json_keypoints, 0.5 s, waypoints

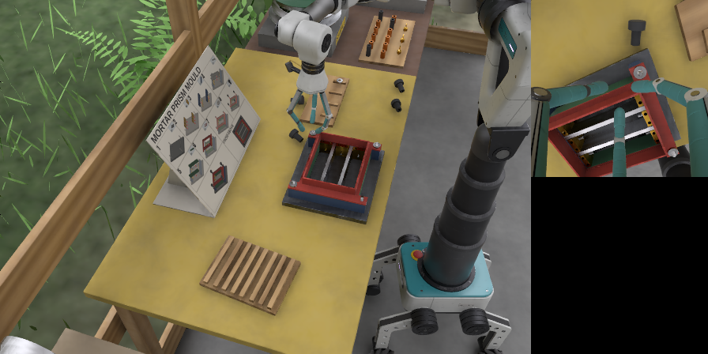R 484 -107 126, 1 0 -100, -95 -32 -1, 36, tips 0 -24 200, 21 12 199, -21 12 200. Base. Camera 536 1020 1166, 5 -67 -74, -100 -3 -4
{"arm": {"points": [483.2, -107.7, 246.3, 510.4, -98.5, 126.5, 457.6, -116.2, 126.1], "thumb": [0.0, -24.0, 199.9], "index": [21.3, 12.2, 199.3], "middle": [-20.9, 12.2, 199.7]}, "base": [0.0, 0.0, 0.000]}

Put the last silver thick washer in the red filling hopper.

{"arm": {"points": [434.7, -258.8, 245.9, 462.0, -250.5, 126.1, 408.2, -266.0, 125.8], "thumb": [0.0, -24.2, 199.9], "index": [21.1, 12.0, 200.1], "middle": [-20.7, 12.4, 199.9]}, "base": [0.0, 0.2, 0.000]}
